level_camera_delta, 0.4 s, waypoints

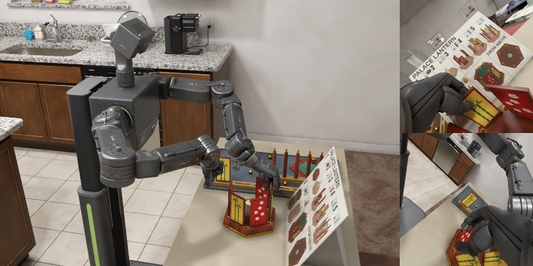R 18 785 1259, 0 100 0, 23 0 97, 26, tips 12 20 104, 20 59 106, 5 59 105, -8 34 56, -18 33 50. L 237 837 1276, 19 98 -9, -92 21 34, 2, tips 13 -33 104, 19 -48 106, 3 -46 106, -8 -34 56, -18 -33 50. Base. Camera 979, -1 43 90, 100 2 0

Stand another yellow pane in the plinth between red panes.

R500500500500500500499t500500500i500500500m500500500r500500500l500500500 L500511500500500500498t501489496i499505498m500505498l500500500 B500500500
